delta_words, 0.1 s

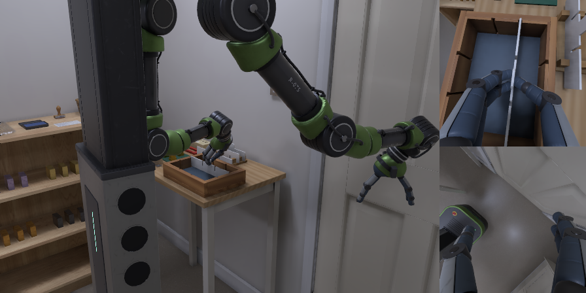R 511 522 1095, 6 99 15, 99 -4 -13, 126, tips 0 -75 146, 12 74 147, -12 74 147. L -43 554 1534, -42 83 36, 74 9 67, 0, tips 0 8 144, 12 -7 146, -12 -7 146. Base. Camera 639, 0 31 95, 100 0 0

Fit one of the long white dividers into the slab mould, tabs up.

R right 0 tipaway 0 L down 8 tipaway 0t500483490i500514493m500513493 B500500500
